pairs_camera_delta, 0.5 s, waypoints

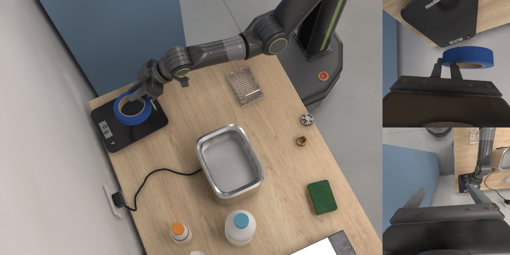R -119 -456 1186, 6 33 94, 40 86 -33, 110. L -181 -104 1476, -70 40 59, 2 84 -54, 20. Camera 1480, -6 -33 -94

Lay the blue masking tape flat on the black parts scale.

R: position x=+0 y=+0 z=+0 rotation rx=-0.1 ry=+0.0 rz=+0.0 | L: position x=-20 y=+9 z=+84 rotation rx=+11.8 ry=-5.5 rz=-6.9 grip=-20
